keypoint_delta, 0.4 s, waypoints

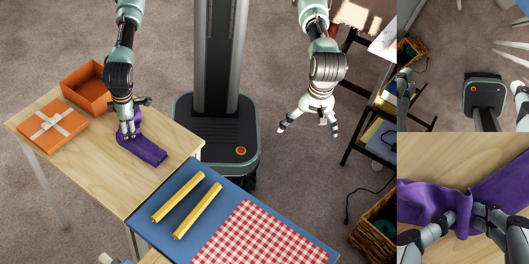R -211 1058 865, 0 100 0, 24 0 -97, 20, tips 0 -18 146, 12 19 147, -12 20 146. L 313 936 772, 0 100 0, -100 0 3, 126, tips 0 75 145, 12 -74 147, -12 -74 147. Base. Camera 1078, 1 78 63, 100 -1 0

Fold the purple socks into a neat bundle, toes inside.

R500504501503499488496499515t500509500i500493500m500494500 L499500500 B500500500
